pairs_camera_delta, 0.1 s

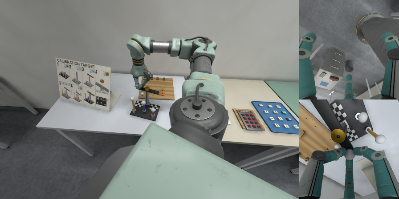R -58 -86 688, -1 67 75, -97 16 -16, 18, tips 0 -15 145, 15 9 145, -15 9 145. L -429 248 69, 0 67 75, 52 -64 57, 142, tips 0 82 147, 71 -41 147, -71 -41 147. Base. Head -59 48. Camera 647, 0 -66 -75

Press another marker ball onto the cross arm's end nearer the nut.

R: position x=+0 y=-1 z=-2 rotation rx=-0.1 ry=+0.0 rz=+0.0 grip=-7 thumb thumb_x=+0 thumb_y=-1 thumb_z=+0 index index_x=+1 index_y=+0 index_z=+0 middle middle_x=-1 middle_y=+0 middle_z=+0 | L: position x=+0 y=+0 z=+0 | base forward=+0 left=+0 turn_left=+0.0
